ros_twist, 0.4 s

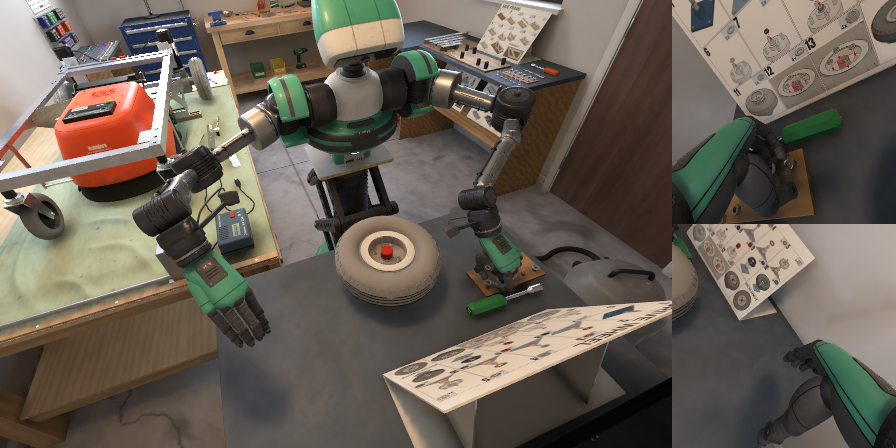R 583 -436 194, 0 0 -100, 89 46 0, 95, tips 15 -8 124, 21 102 126, 4 102 125, -12 103 122, -27 100 104. L 615 124 22, 1 -1 -100, -97 -25 0, 5, tips 18 -32 107, 18 -59 108, 7 -45 64, -10 -42 57, -22 -41 52. Base. Camera 939 -349 690, -70 20 -69, 34 94 -7

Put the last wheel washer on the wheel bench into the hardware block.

right_twist: {linear: {x: 0.000, y: 0.000, z: 0.000}, angular: {x: 0.00, y: 0.00, z: 0.00}}
right_gripper: {position: 0.095}
right_thumb: {thumb_x: 0.000, thumb_y: 0.000, thumb_z: 0.000}
right_index: {index_x: 0.000, index_y: 0.000, index_z: 0.000}
right_middle: {middle_x: 0.000, middle_y: 0.000, middle_z: 0.000}
right_ring: {ring_x: 0.000, ring_y: 0.000, ring_z: 0.000}
right_little: {little_x: 0.000, little_y: 0.000, little_z: 0.000}
left_twist: {linear: {x: 0.003, y: -0.001, z: -0.009}, angular: {x: 0.00, y: 0.00, z: 0.00}}
left_gripper: {position: 0.000}
left_thumb: {thumb_x: 0.000, thumb_y: 0.000, thumb_z: 0.000}
left_index: {index_x: 0.000, index_y: 0.000, index_z: 0.000}
left_middle: {middle_x: 0.000, middle_y: 0.000, middle_z: 0.000}
left_ring: {ring_x: 0.000, ring_y: 0.000, ring_z: 0.000}
left_little: {little_x: 0.000, little_y: 0.000, little_z: 0.000}
cmd_vel: {linear: {x: 0.000, y: 0.000}, angular: {z: 0.000}}
